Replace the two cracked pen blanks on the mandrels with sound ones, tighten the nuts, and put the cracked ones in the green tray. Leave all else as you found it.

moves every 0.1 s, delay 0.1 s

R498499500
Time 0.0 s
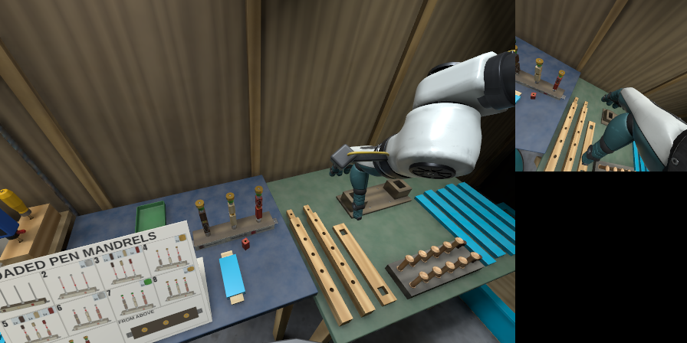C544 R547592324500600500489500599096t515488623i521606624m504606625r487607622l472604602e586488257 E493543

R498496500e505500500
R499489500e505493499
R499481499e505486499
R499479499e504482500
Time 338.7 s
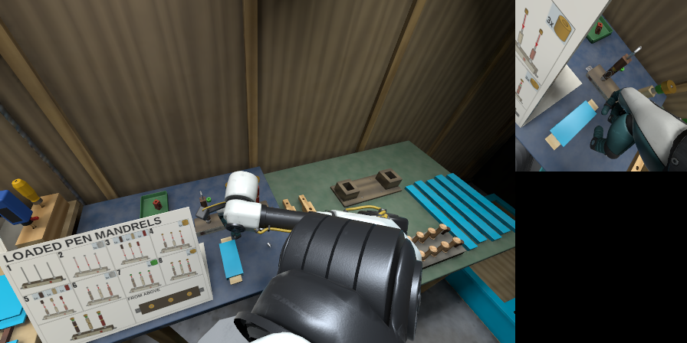C545 R481660336515594468443534574013t518527607i517566608m506544574r490540566l478539560e565610306 E442545

R491499496495481503500
R493500496495481502500
R494502496496481502500
R496503497496481503500
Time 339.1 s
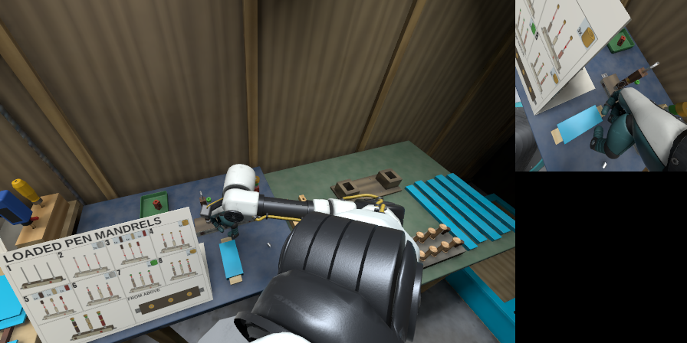C545 R479660334520592466425537555013t518527607i517566608m506544574r490540566l478539560e563608311 E442545

R498505498496481504500
R501507499497481504500
R503509499498481503500
R505510499498481503500
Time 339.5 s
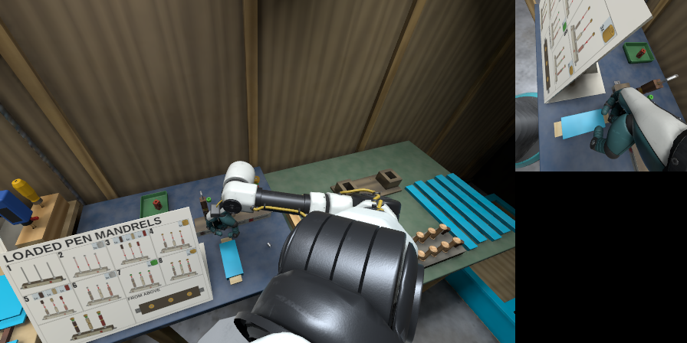C545 R478662334525591467412535531013t518527607i517566608m506544574r490540566l478539560e562606313 E442545

R506511499498480504500
R508512500498480505500
R510513500498481505500
R513514500498481505500
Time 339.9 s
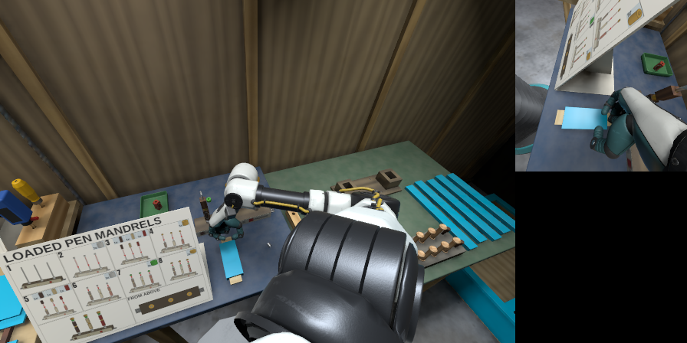C545 R481667334528592472405531505013t518527607i517566608m506544574r490540566l478539560e562606314 E442545

R516515500498481505500
R519516501497481506500
R521516502497482507500
R524516504498482508500
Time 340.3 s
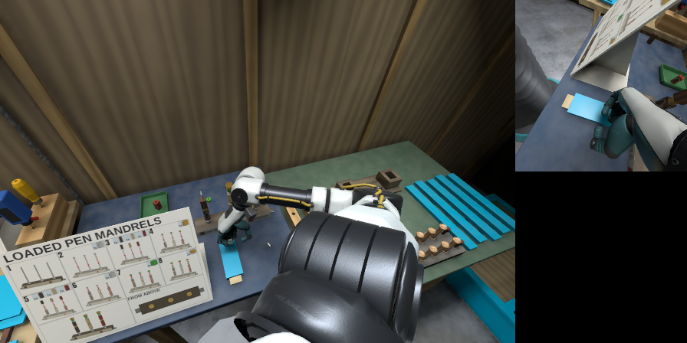C545 R488673334528593477405524479013t518527607i517566608m506544574r490540566l478539560e563604315 E442545

R528515504499482508500
R531514506499483509500
R534513508499483510500
R533512509499485511500
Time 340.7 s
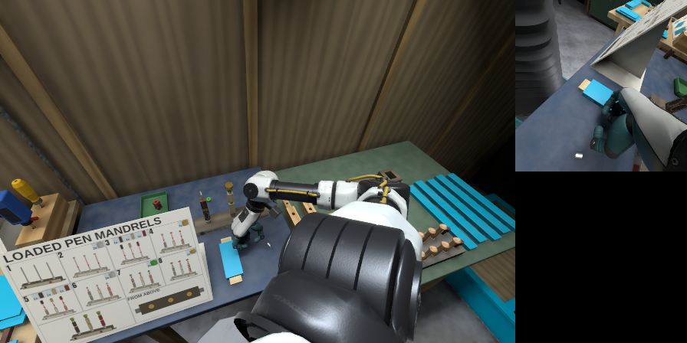C545 R498680336523595481411512456013t518527607i517566608m506544574r490540566l478539560e566598317 E442545

R530510508499487510500
R522506506500491507500
hold
R502499500500498501500
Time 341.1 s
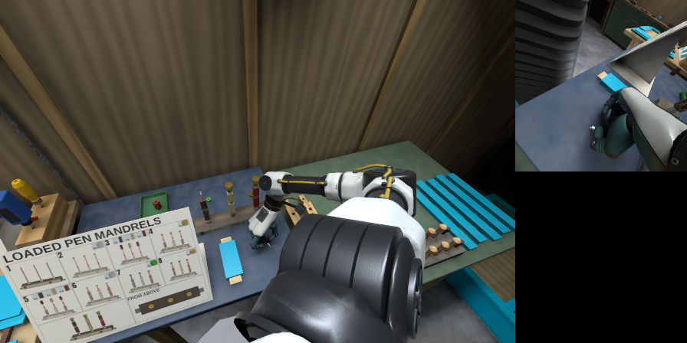C545 R510685340513598483419500441013t518527607i517566608m506544574r490540566l478539560e568593319 E442545

hold
hold
R500503500
R502507500
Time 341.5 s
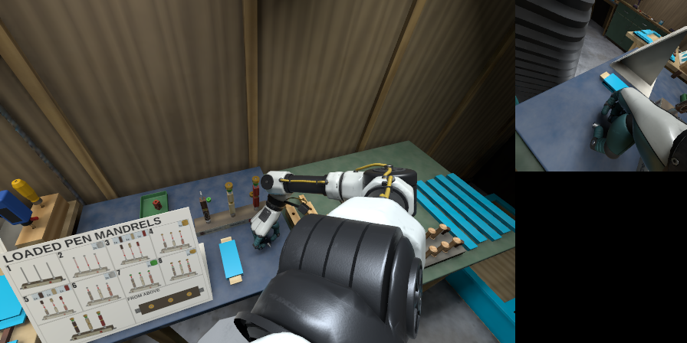C545 R510685340512598483421499439013t518527607i517566608m506544574r490540566l478539560e568593319 E442545

R501510499
R500509498
R499508499
R499507499
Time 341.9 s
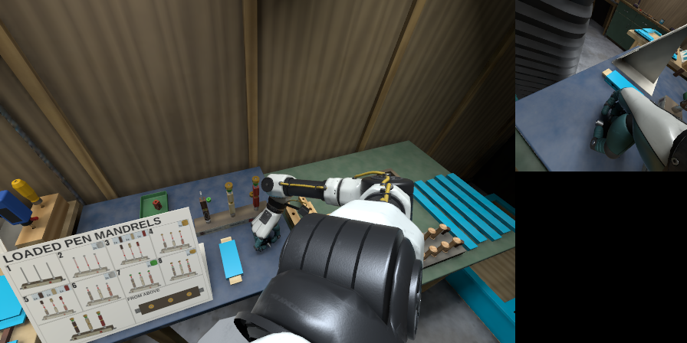C545 R511689340512598483420499439013t518527607i517566608m506544574r490540566l478539560e567597317 E442545

R499504499
R499501499
hold
hold
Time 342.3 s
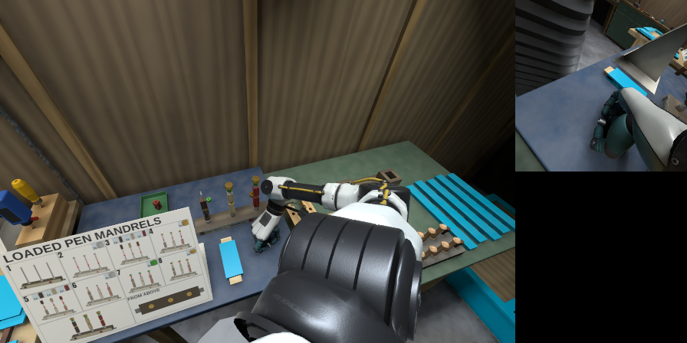C545 R511691340512598483421500439013t518527606i517566608m506544574r490540566l478539560e566600315 E442545

Rt500505500i501495500
hold
Ri500495500
Ri500495500
Ri500495500
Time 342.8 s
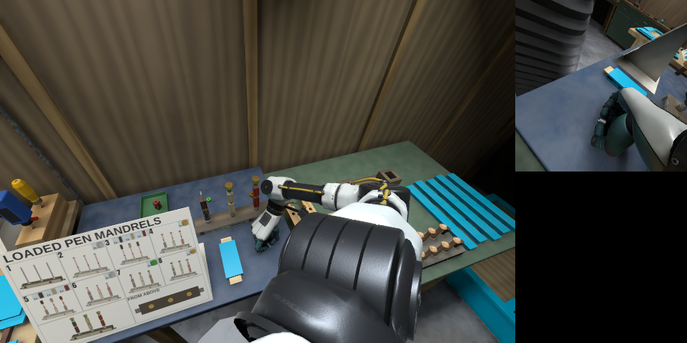C545 R511691340512598483421500439005t518532606i518560608m506544574r490540566l478539560e566600315 E442545

Rt500502500i501495500
Rt500503500i501495500
Rt499501499i500498499
Rt500503498i500497497m500500497r500501498l501501498
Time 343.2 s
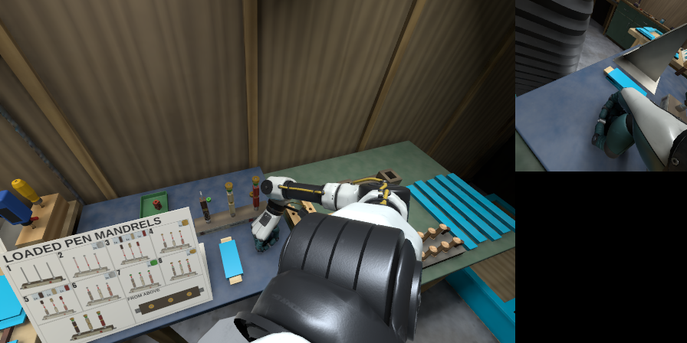C545 R511691340512598483421500439002t518533607i519557609m506544574r490540566l478539560e566600315 E442545

Rr500500497
Rt501504498i501496498m500500497l501501497
Rm500500497r500500497
Rt500502499i501497499m500500497r500500497l500500498
